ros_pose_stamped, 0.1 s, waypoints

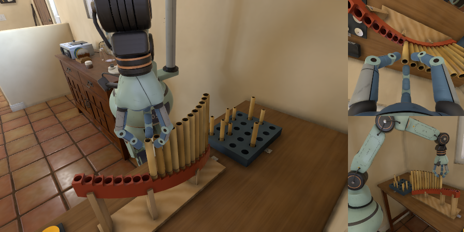R 474 -274 262, 3 -1 -100, 10 99 -1, 28, tips 0 -22 146, 18 11 146, -20 12 146. Base. Camera 780 -421 520, -69 50 -52, 62 79 -7
pose: {position: {x: 0.4738, y: -0.2740, z: 0.2619}, orientation: {x: 0.052, y: 0.999, z: -0.005, w: 0.014}}
gripper: {position: 0.0278}
thumb: {thumb_x: 0.0000, thumb_y: -0.0219, thumb_z: 0.1458}
index: {index_x: 0.0176, index_y: 0.0108, index_z: 0.1457}
middle: {middle_x: -0.0198, middle_y: 0.0119, middle_z: 0.1460}
base: {forward: 0.0000, left: 0.0000, turn_left: 0.000}

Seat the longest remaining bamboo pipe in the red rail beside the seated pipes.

pose: {position: {x: 0.4722, y: -0.2672, z: 0.2839}, orientation: {x: 0.052, y: 0.999, z: -0.003, w: 0.010}}
gripper: {position: 0.0351}
thumb: {thumb_x: 0.0000, thumb_y: -0.0255, thumb_z: 0.1467}
index: {index_x: 0.0221, index_y: 0.0137, index_z: 0.1457}
middle: {middle_x: -0.0214, middle_y: 0.0132, middle_z: 0.1469}
base: {forward: 0.0002, left: 0.0002, turn_left: 0.000}
